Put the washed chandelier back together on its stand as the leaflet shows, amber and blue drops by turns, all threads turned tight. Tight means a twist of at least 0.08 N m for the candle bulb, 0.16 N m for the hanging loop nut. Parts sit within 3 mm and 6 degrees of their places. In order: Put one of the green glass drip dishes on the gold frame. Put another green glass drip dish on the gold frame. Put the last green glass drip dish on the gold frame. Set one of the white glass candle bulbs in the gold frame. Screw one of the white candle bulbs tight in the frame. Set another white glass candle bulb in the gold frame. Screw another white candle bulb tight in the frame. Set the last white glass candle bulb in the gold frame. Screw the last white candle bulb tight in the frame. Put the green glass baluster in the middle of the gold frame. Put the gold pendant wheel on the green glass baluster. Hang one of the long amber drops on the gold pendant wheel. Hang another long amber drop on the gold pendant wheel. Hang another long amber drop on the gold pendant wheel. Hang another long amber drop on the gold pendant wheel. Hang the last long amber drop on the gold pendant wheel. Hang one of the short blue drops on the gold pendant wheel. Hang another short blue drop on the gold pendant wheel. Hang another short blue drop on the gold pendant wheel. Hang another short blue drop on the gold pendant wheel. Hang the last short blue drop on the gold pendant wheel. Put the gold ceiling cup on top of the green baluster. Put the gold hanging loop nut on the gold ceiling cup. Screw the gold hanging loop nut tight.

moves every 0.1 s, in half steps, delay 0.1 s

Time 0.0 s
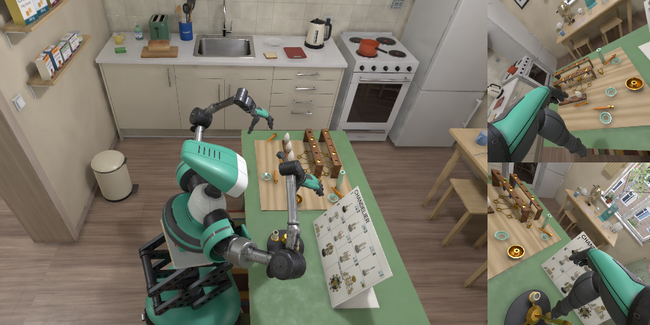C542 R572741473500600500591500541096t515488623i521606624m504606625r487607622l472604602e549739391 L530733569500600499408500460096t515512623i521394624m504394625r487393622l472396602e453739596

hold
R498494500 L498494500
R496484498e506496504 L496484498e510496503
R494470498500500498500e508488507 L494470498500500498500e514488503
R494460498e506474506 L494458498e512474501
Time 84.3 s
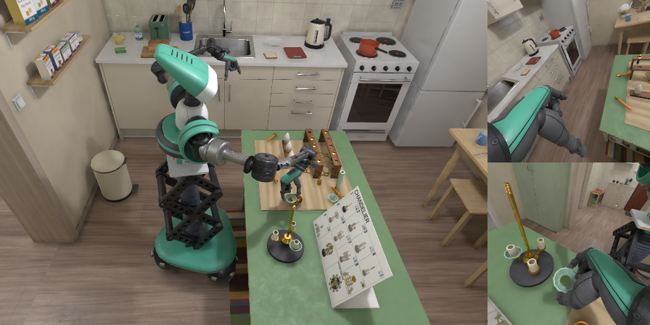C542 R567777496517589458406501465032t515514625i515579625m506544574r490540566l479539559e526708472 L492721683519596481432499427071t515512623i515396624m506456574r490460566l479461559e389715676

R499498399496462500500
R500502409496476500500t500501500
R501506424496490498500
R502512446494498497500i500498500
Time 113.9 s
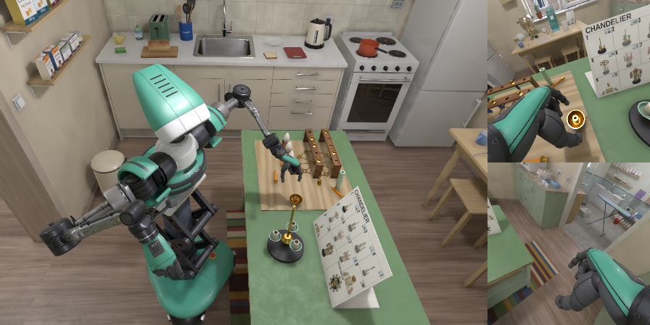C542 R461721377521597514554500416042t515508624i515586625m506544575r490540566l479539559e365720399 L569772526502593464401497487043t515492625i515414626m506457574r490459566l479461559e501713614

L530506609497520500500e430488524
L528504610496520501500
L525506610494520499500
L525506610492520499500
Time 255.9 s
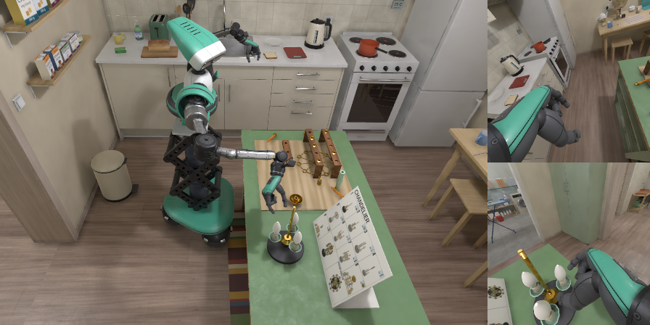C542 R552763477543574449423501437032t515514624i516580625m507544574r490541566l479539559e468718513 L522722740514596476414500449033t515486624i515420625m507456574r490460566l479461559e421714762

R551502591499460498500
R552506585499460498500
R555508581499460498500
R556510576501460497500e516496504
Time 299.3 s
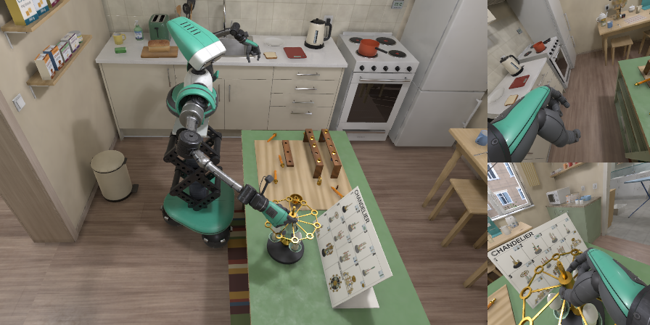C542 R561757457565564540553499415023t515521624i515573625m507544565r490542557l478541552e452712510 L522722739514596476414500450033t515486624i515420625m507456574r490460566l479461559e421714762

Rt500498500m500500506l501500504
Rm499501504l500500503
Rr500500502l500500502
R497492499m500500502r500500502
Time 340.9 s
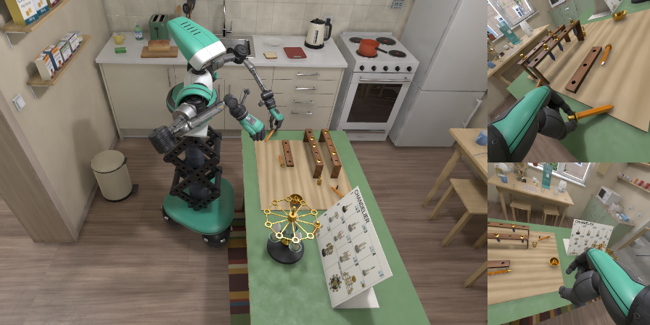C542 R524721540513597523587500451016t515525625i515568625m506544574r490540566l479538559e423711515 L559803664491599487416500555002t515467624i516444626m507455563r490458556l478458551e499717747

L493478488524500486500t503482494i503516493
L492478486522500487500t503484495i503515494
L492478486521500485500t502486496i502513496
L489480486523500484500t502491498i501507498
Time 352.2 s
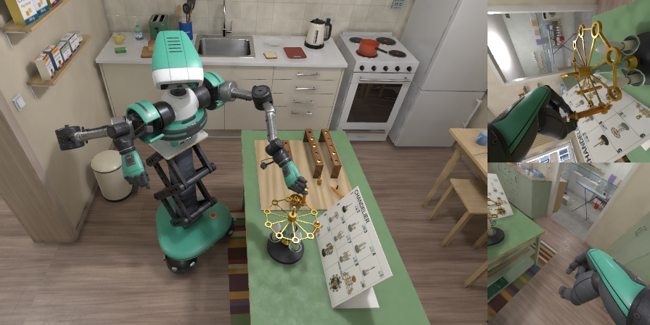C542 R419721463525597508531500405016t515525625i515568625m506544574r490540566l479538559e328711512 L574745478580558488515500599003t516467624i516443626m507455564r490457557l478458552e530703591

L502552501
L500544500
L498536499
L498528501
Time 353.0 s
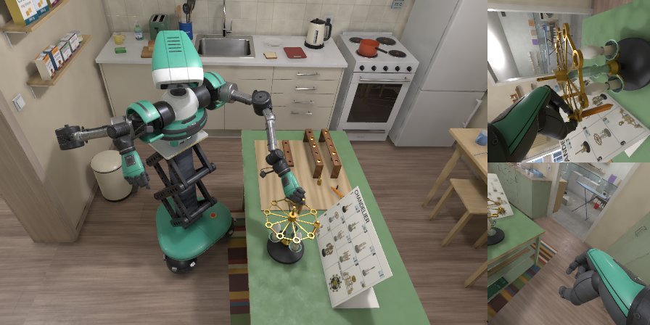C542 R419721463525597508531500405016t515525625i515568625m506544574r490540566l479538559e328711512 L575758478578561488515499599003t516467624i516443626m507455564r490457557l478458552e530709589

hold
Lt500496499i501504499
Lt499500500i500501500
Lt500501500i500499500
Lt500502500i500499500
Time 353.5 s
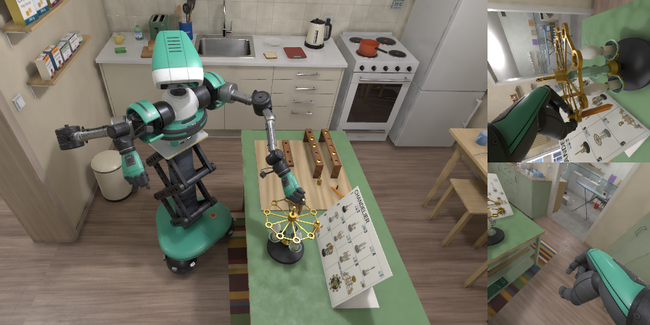C542 R419721463525597508531500405016t515525625i515568625m506544574r490540566l479538559e328711512 L575758478578561488515499599004t515467624i516443626m507455564r490457557l478458552e530709589

Li500498500
Lt500502500i499497500
Lt500508500i499490499m500500502r500500502l501502502
Lt500509500i499488499m500499504r500502506l500501503
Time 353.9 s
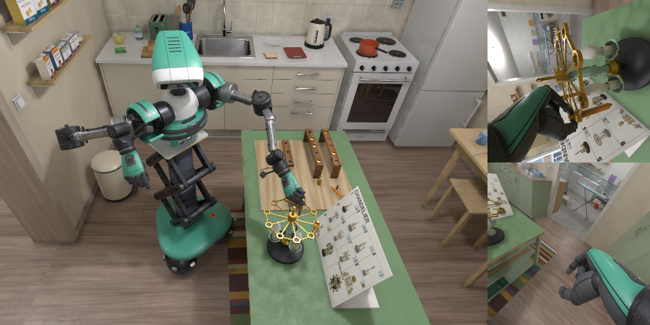C542 R419721463525597508531500405016t515525625i515568625m506544574r490540566l479538559e328711512 L575758478578561488515499599008t515470624i516440626m507455564r490457557l478458552e530709589

Lt500506500i500491500m500500505r500501504l501502505
Lt500502500i500496500l500501503
Lm500503505r500500502l500500503
Lm500502504l500500502
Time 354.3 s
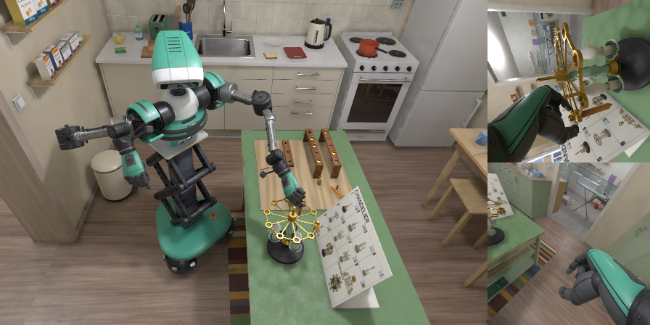C542 R419721463525597508531500405016t515525625i515568625m506544574r490540566l479538559e328711512 L575758478578561488515499599020t515477624i515430626m507455569r490458561l478460556e530709589

L498492501m499501504r500500502
L491480503r500500502l501500501
L482462505l501500501
L473448507m500499501e502462515
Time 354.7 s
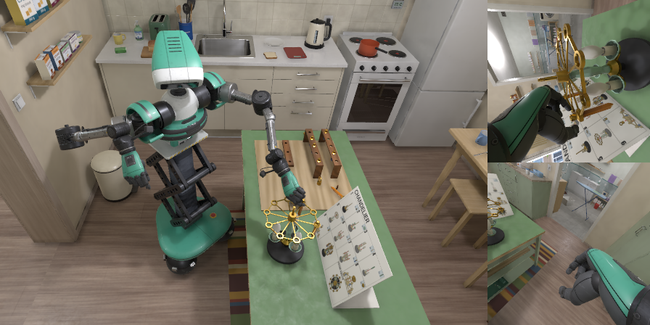C542 R419721463525597508531500405016t515525625i515568625m506544574r490540566l479538559e328711512 L573756479578561488515499599019t515477624i515430625m506457573r490459564l478460558e530707590

L473436521501498502500r500501501l500501501
L474432546502492507500
L479436571501486511500r500501501
L486446590501478517500
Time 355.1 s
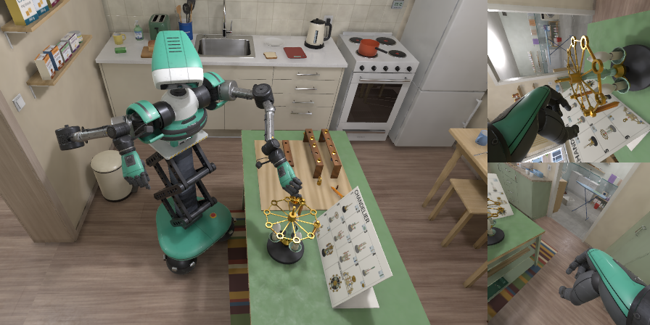C542 R419721462525596508531500405016t515525625i515568625m506544574r490540566l479538559e328711512 L568743485577563491512499599020t515477624i515429625m506457574r490459565l478461559e533698599

L494458603502474521500
L499468608501470523500e516474580
L502478611499470523500e513478583
L506486612499468523500
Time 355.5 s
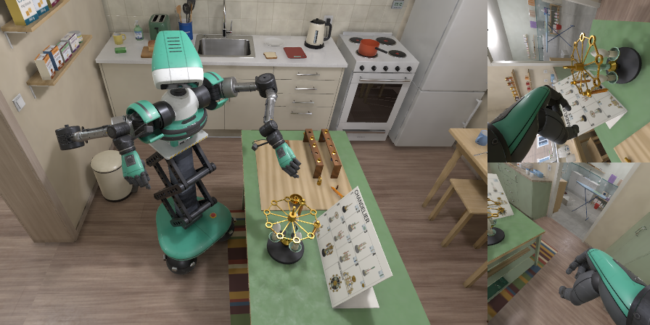C542 R419721463525596508531500405016t515525625i515568625m506544574r490540566l479538559e328711512 L566736506568573504495500600020t515477624i515429625m506456574r490460566l478461559e536693615

L510492614499468525500
L512496614497468524500
L514500615494468525500
L516504613493468525500e494510588
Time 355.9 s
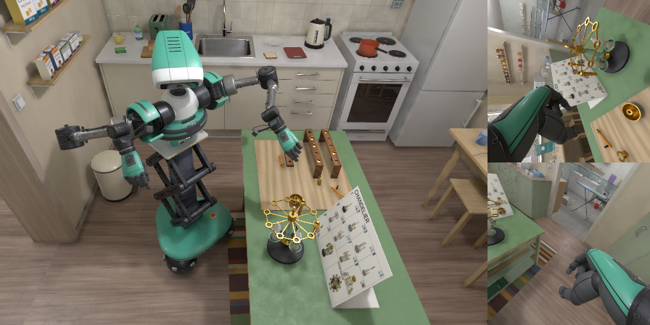C542 R419721463525596508531500405016t515525625i515568625m506544574r490540566l479538559e328711513 L567735529554583514474500597020t515477624i515429625m506456574r490460566l478461559e538694633

L517508611493466525500
L517512610493466523500
L518514608491468522500
L520518606489468522500
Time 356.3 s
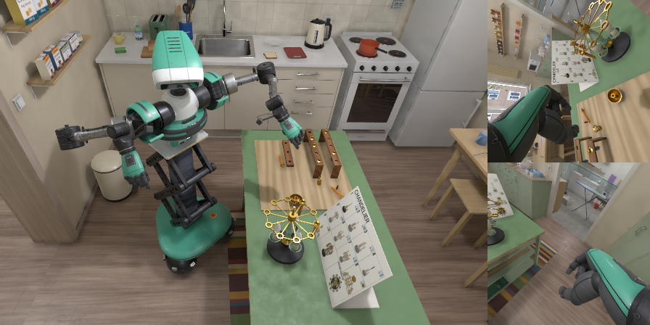C542 R419721463525596508531500405016t515525625i515568625m506544574r490540566l479538559e328711512 L570737551536592519453500588020t515477624i515429625m506456574r490460566l478461559e535699651

L522520607487468521500
L520522606485468521500
L521524604484468520500
L520526602484468520500
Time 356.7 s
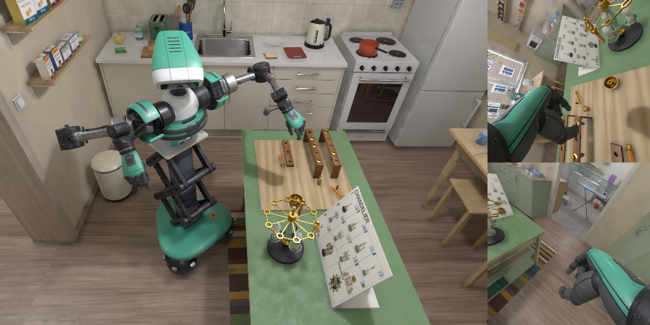C542 R419721463525596508531500405016t515525625i515568625m506544574r490540566l479538559e328711512 L574741572518597515435500576020t515477624i515429625m506456574r490460566l478461559e528708668

L520528600484468518500
L520528600483468516500
L523530599481468515500
L523532599479470515500e436544554
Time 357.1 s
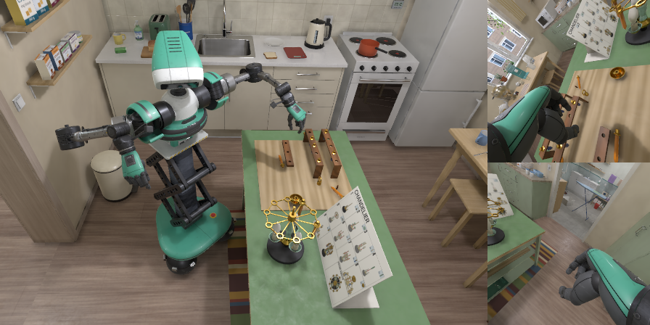C542 R419721463525596508531500405016t515525625i515568625m506544574r490540566l479538559e328711512 L577747592504600504420500559020t515477624i515429625m506456574r490460566l478461559e517716681

L523534599480470513500e439548544
L521536598480470513500e435546541
L521540598478470510500
L521542596477468508500
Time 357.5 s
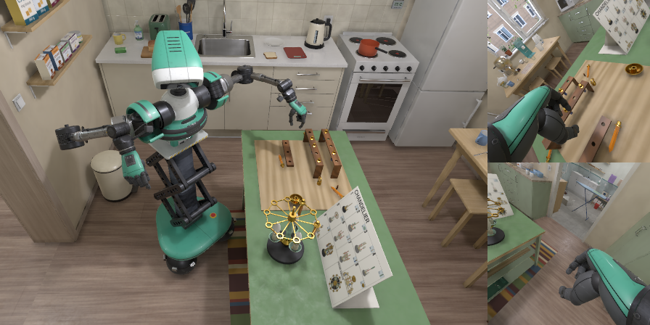C542 R419721463525596508531500405016t515525625i515568625m506544574r490540566l479538559e328711513 L581754612495599489409500541020t515477624i515429625m506456574r490460566l478461559e504725690

L523542597477468508500
L521544596477470508500
L523546597475470505500e446536513
L523550597476470503500
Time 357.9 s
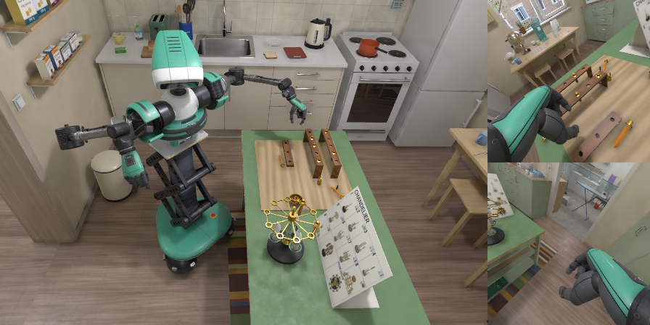C542 R419721463525596508531500405016t515525625i515568625m506544574r490540566l479538559e328711513 L586762631494596471402500520020t515477624i515429625m506456574r490460566l478461559e492731694

L524552595475470501500
L524554595475470501500
L524558595475468499500e468536497
L524560595475468499500e473540492
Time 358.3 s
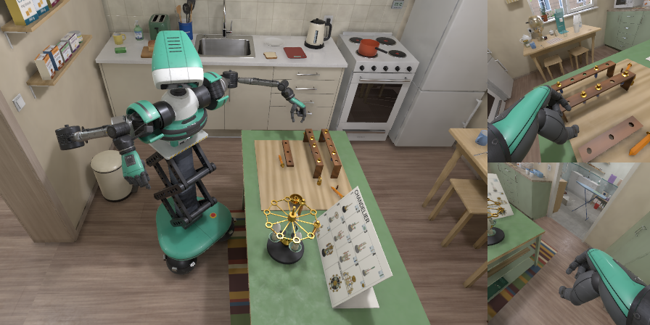C542 R419721463525596508531500405016t515525625i515568625m506544574r490540566l479538559e328711512 L591773650501589454400501499020t515477624i515429625m506456574r490460566l478461559e484738695

L524564593476470497500e481542488
L527568592476470495500e490542484
L529572586477470493500
L528574579477472493500
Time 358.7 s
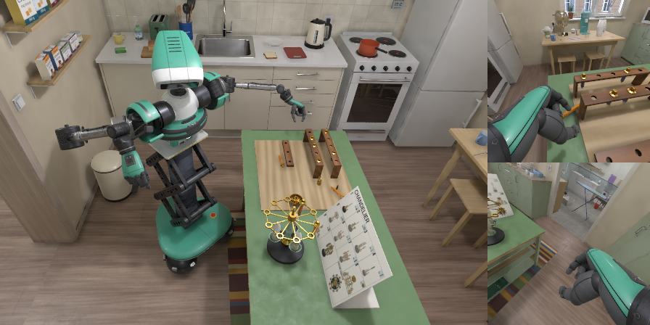C542 R419721463525597508531500405016t515525625i515568625m506544574r490540566l479538559e328711512 L597786668514579441403501478020t515477624i515429625m506456574r490460566l478461559e482746692

L528570567481476494500
L524566551485478493500
L518548530491484495500
L509524513
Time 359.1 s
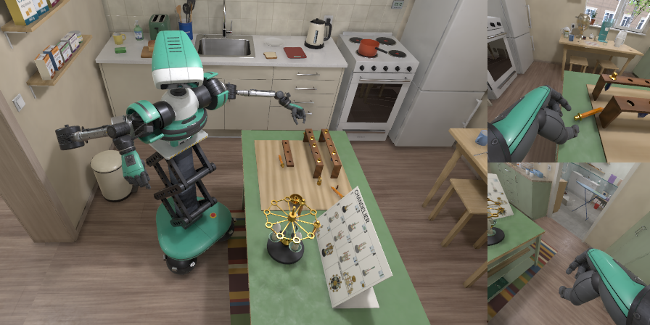C542 R419721463525597508531500405016t515525625i515568625m506544574r490540566l479538559e328711512 L603800681528570434408501462020t515477624i515429625m506456574r490460566l478461559e485754686

hold
hold
hold
L502498501
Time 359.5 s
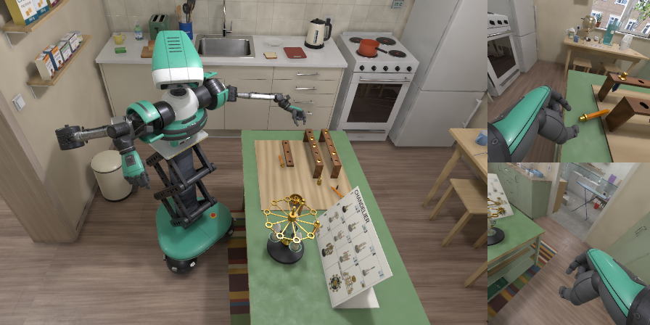C542 R419721463525596508531500405016t515525625i515568625m506544574r490540566l479538559e328711512 L603801682529570434408501460020t515477624i515429625m506456574r490460566l478461559e486755686

L504504499498498499500
L507516498496496499500
L507518498497496497500
L504512499
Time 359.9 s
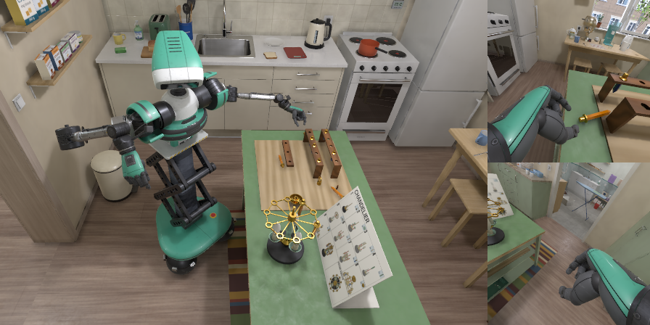C542 R419721463525597508531500405016t515525625i515568625m506544574r490540566l479538559e328711512 L604803681530569434409501459020t515477624i515429625m506456574r490460566l478461559e487756684

L502502501498498499500
L500500500
hold
hold
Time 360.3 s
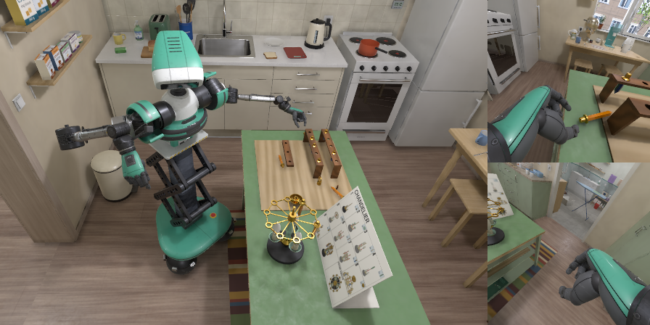C542 R419721463525597508531500405016t515525625i515568625m506544574r490540566l479538559e328711512 L605804681532568433409501458020t515477624i515429625m506456574r490460566l478461559e487757684

L504506493
L509514484
L516524475
L519530470
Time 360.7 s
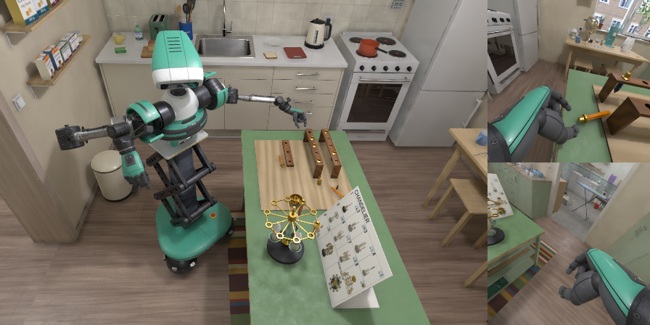C542 R419721463525597508531500405016t515525625i515568625m506544574r490540566l479538559e328711512 L606805680532568433409501458020t515477624i515429625m506456574r490460566l478461559e488757683

L518530468
L514526473
L508520479
L507514485
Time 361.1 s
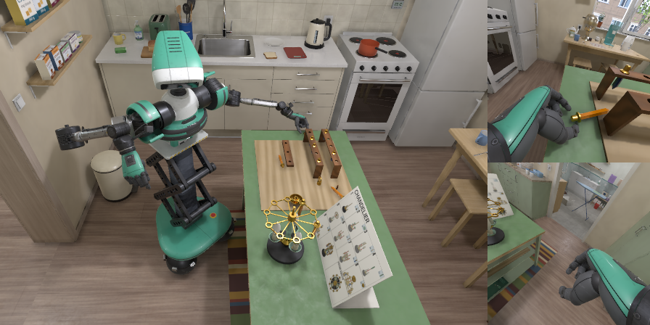C542 R419721463525597508531500405016t515525625i515568625m506544574r490540566l479538559e328711512 L609812674532568433409501458020t515477624i515429625m506456574r490460566l478461559e492760679

L503508490
hold
L500500500
hold
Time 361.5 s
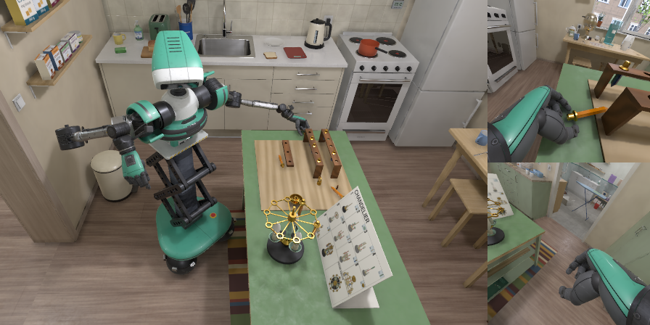C542 R419721463525597508531500405016t515525625i515568625m506544574r490540566l479538559e328711512 L610813672532568434409501458020t515477624i515429625m506456574r490460566l478461559e492760679

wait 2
Lt500495500i500505500
hold
Lt500495500i500505500
Lt500495500i500505500
Lt500496500i500505500
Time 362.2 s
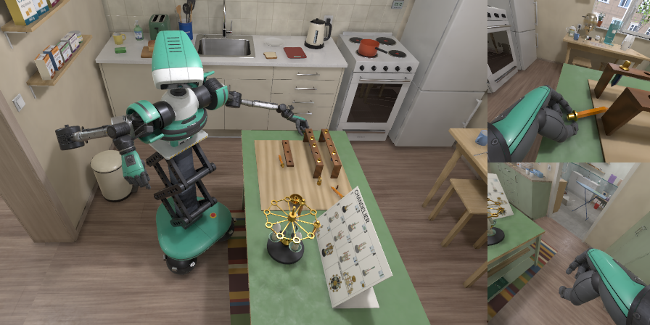C542 R419721463525597508531500405016t515525625i515568625m506544574r490540566l479538559e328711512 L610813672532568434409501458012t515472624i515434626m506456574r490460566l478461559e492760679

Lt499496500i500505500
Lt499496500i500506500
Lt500496500i501506500
Lt500495500i501506500
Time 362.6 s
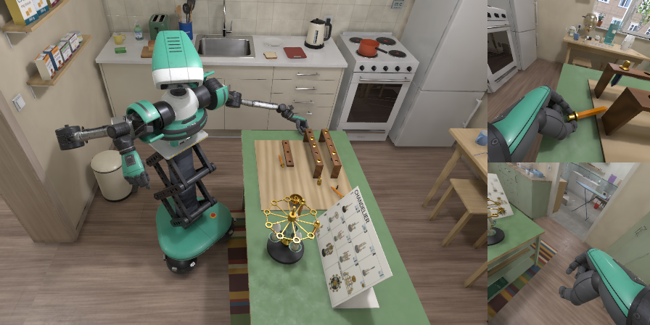C542 R419721463525597508531500405016t515525625i515568625m506544574r490540566l479538559e328711512 L610813672532568434409501458005t515468625i515440626m506456574r490460566l478461559e492760679

Lt500499500
Lt501493498i501508497m500500499
Lt501486495i502514494m500500497r500500497l501500497
Lt502481493i503517493
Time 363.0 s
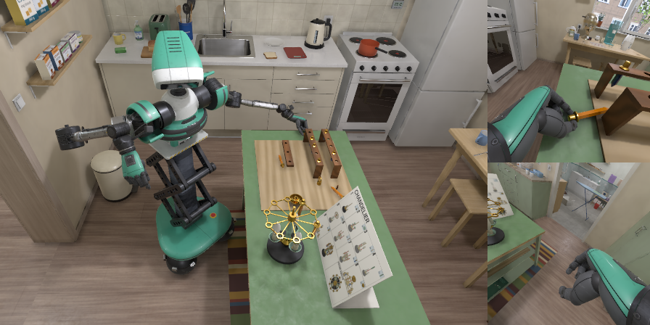C542 R419721463525597508531500405016t515525625i515568625m506544574r490540566l479538559e328711512 L610813672532568434409501458003t515467625i516443626m506456574r490460566l478461559e492760679

Lm500500497r500500497
Lt501488496i502511496m500500497r500500497l501499497
Lt501493498i501508497m500500497
L500496500504500501500m500500497r500500497
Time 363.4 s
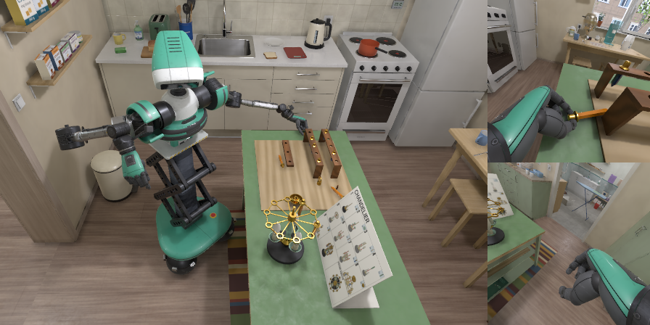C542 R419721463525597508531500405016t515525625i515568625m506544574r490540566l479538559e328711512 L610813672532568434409501458002t515466624i516443626m506456570r490460562l479461555e492760679

L500492500508500502500m500500497r500499497l500500498
L501484498513500506500m500500497
L501478498518500510500
L503472497522500511500m500500497r500499498l500499499
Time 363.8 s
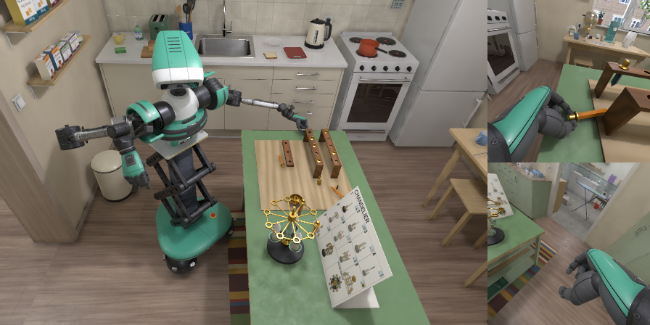C542 R419721463525597508531500405016t515525625i515568625m506544574r490540566l479538559e328711512 L610812672530572437409501458002t515466624i516443625m506456567r490459559l479460553e492758681

L504472495524500511500t502490497i501509497l500499499
L502474492526502512500t502492498i501508498m500499498l500499499
L503472490526502512500t502491497i501508497r499499499l500499499
L505472491526500512500t502489497i502510497
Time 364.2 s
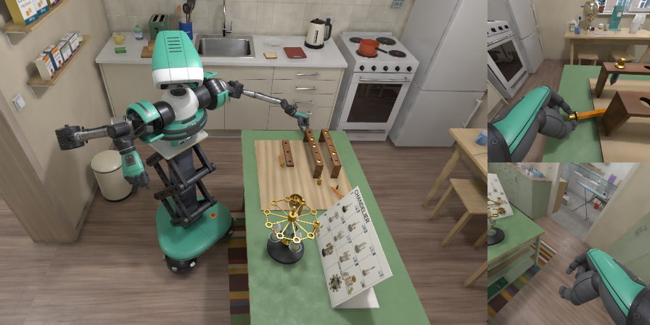C542 R419721463525597508531500405016t515525625i515568625m506544574r490540566l479538559e328711512 L610806671523584451409501459003t515466624i516443626m506455564r490458557l478459552e495743689

L505472489526500512500t501491497i501509497m500500499e518472503
L505474489526500512500t501489497i501510497r500499499
L506474487526500512500t501492498i501508497
L506476487526500512500
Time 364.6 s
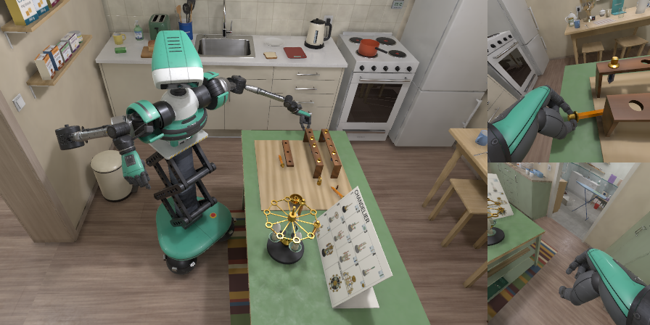C542 R419721463525597508531500405016t515525625i515568625m506544574r490540566l479538559e328711512 L611802670517592465409501459003t515466624i516443626m506455563r490457556l478458551e498739689

L507476485526500512500m500500501
L507476485526500512500
L507476483526500512500e539460489
L508478481526500512500e542452485
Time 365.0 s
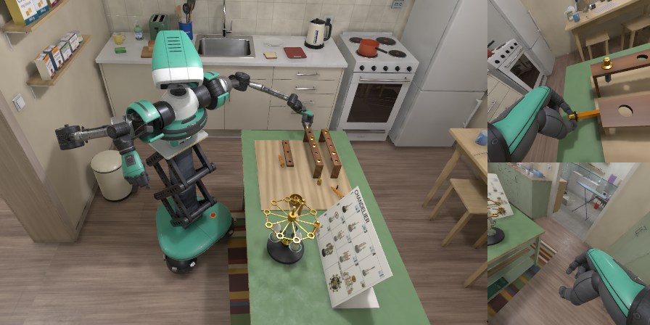C542 R419721463525597508531500405016t515525625i515568625m506544574r490540566l479538559e328711513 L612798668509598482409501459003t515466624i516443625m506455563r490457556l478458551e504733688

L510480482526500512500t501491497e546446480
L510480480526500512500t501492498e547450475
L508480479526500512500e544460471
L508480479526500512500t502490497i502510497e545464470
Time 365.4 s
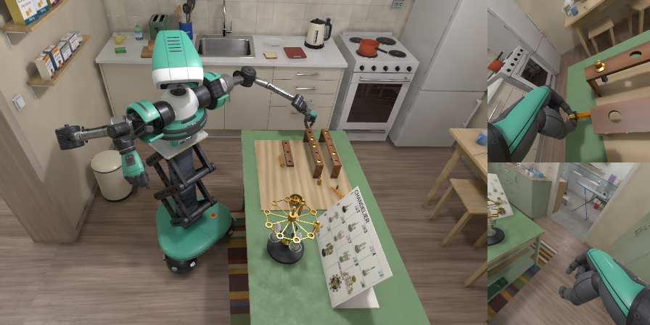C542 R419721463525597508531500405016t515525625i515568625m506544574r490540566l479538559e328711513 L613793664500600502409501459003t515466624i516443625m506455564r490457556l478458551e515721683

L510482480526500512500t501492498i501508498
L511484476528500512500t501491497
L512480474530500513500t501492498
L512480474529500515500e544482444
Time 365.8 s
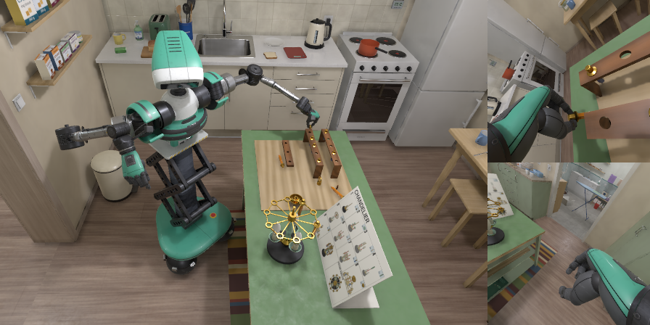C542 R419721463525597508531500405016t515525625i515568625m506544574r490540566l479538559e328711513 L615790660492597521409501459003t515466624i516442626m506455564r490457556l478458551e524715674

L512480472528500512500e539488445
L512478468522502511500e533496452
L516466461513504506500
L517452449508510502500
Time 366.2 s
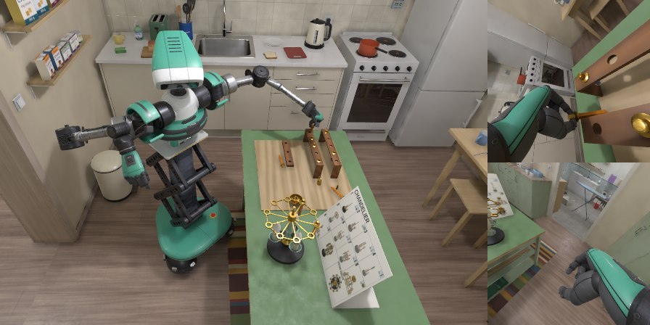C542 R419721463525597508531500405016t515525625i515568625m506544574r490540566l479538559e328711512 L617785655484591537408500460003t515466624i516442626m506455564r490457556l478458551e530714665

L520434433506518502500
L517424422506526502500
L513418420506532502500
L509416421506534502500
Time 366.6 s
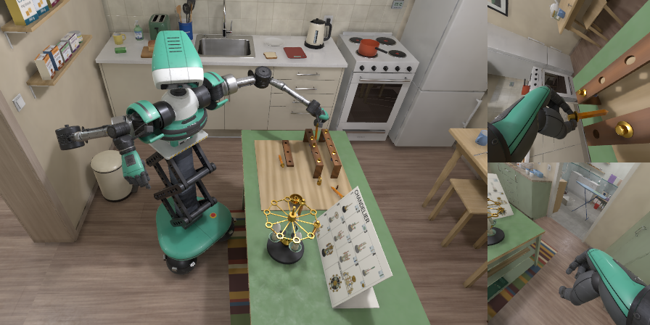C542 R419721463525597508531500405016t515525625i515568625m506544574r490540566l479538559e328711512 L621772641488590543404500473003t515466624i516442626m506455564r490457556l478458551e533710660

L503414421508534502500
L496412424508534500500
L491412426508536500500e498470491
L486414427508536500500
